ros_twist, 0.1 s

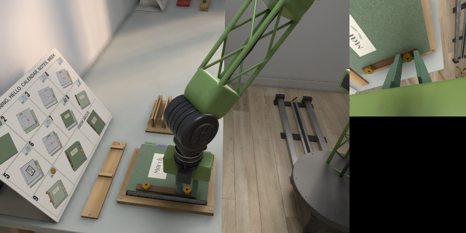R 943 155 43, -1 0 -100, -82 57 1, 29. Base. Camera 1116 551 659, -25 -72 -64, -95 32 1

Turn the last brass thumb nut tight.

twist: {linear: {x: 0.000, y: 0.000, z: 0.000}, angular: {x: 0.00, y: 0.00, z: 1.52}}
gripper: {position: 0.029}
cmd_vel: {linear: {x: 0.000, y: 0.000}, angular: {z: 0.00}}
